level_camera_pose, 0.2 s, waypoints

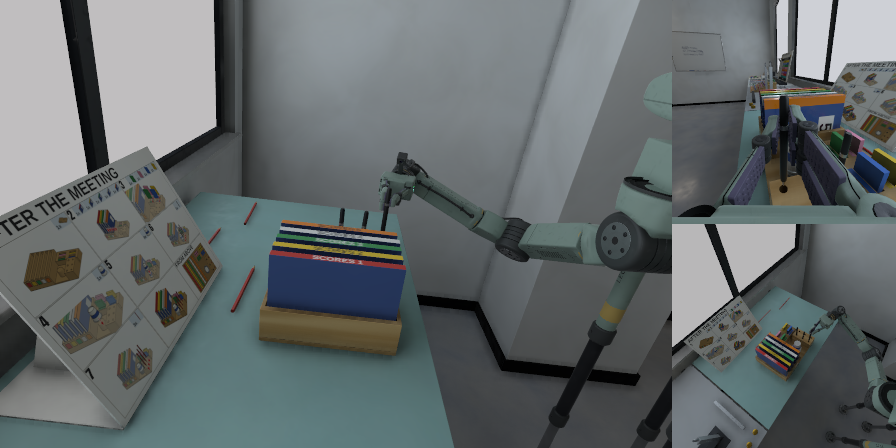R 155 311 848, -30 0 -95, -95 0 30, 10. Base. Camera 1269, 4 41 91, 99 -10 0
R539578462470500405405500530010 B500500500

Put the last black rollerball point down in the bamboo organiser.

R539582462470500405405500530007
